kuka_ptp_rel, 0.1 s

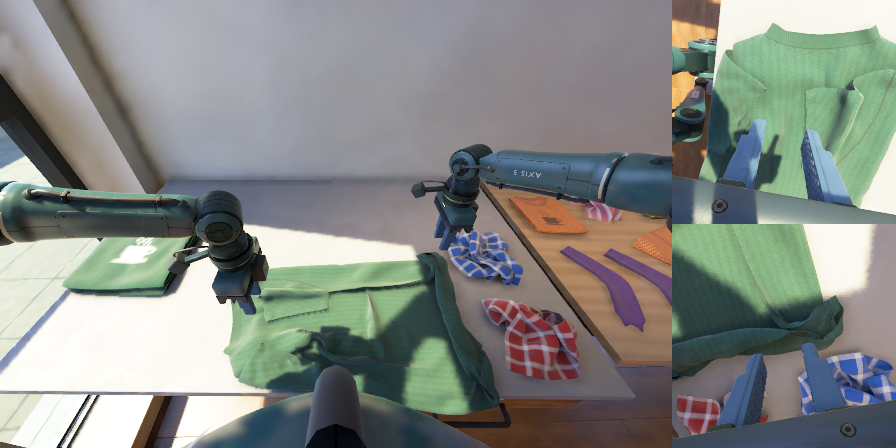R joints 94 36 -113 70 -79 72 -58, 563 -261 960, 0 0 -100, 100 0 0, 33. L joints 95 44 -111 116 86 -73 -18, 393 165 963, 0 -1 -100, 100 1 0, 33. Torso joints 470. Base. Head 0 41. Camera 112 2 1406, 75 0 -66, 0 -100 0

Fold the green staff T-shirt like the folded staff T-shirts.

R: PTP_REL {A1 0.02, A2 -0.08, A3 -0.01, A4 0.00, A5 -0.01, A6 0.03, A7 0.08}
L: PTP_REL {A1 -0.02, A2 0.11, A3 -0.02, A4 0.00, A5 0.00, A6 0.05, A7 -0.11}
SET_base({forward 14.2, left -0.6, turn_left -0.05})
